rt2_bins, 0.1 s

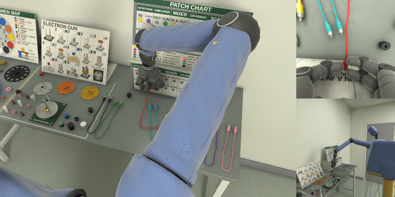R 875 -63 915, 17 1 -99, -1 100 0, 5, tips 0 -16 160, 15 11 161, -15 13 161. Base. Camera 24 -310 1843, 63 19 -75, 29 -96 0

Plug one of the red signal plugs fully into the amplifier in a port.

0 124 128 128 129 128 128 236 128 127 128 128 130 128 128 130 128 128 128 128
